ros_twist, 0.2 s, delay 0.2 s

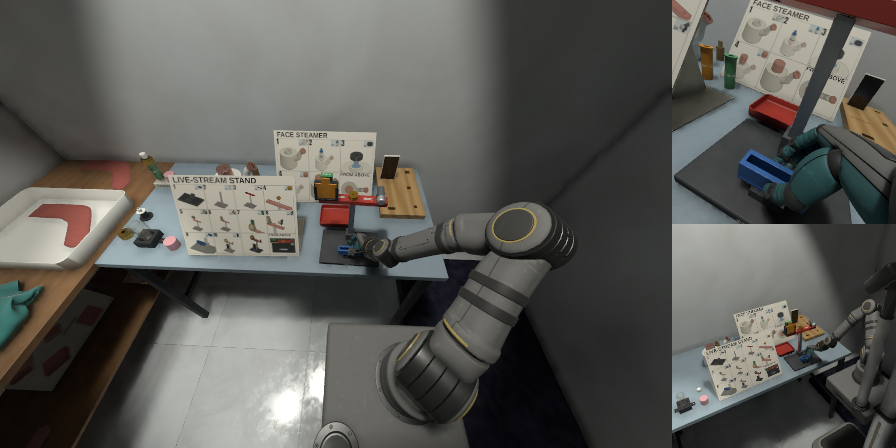R 446 126 857, 1 46 -89, 100 -5 -1, 17, tips 13 23 105, 21 52 106, 6 53 105. Base. Head 2 52. Camera 15 162 1543, 62 2 -78, 4 -100 0

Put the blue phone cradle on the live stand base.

twist: {linear: {x: -0.006, y: 0.001, z: 0.002}, angular: {x: 0.00, y: 0.00, z: 0.00}}
gripper: {position: 0.002}
thumb: {thumb_x: -0.010, thumb_y: -0.056, thumb_z: 0.015}
index: {index_x: 0.003, index_y: 0.032, index_z: 0.008}
middle: {middle_x: 0.005, middle_y: 0.027, middle_z: 0.008}
cmd_vel: {linear: {x: 0.000, y: 0.000}, angular: {z: 0.00}}
head: {pan: 0.00, tilt: 0.00}
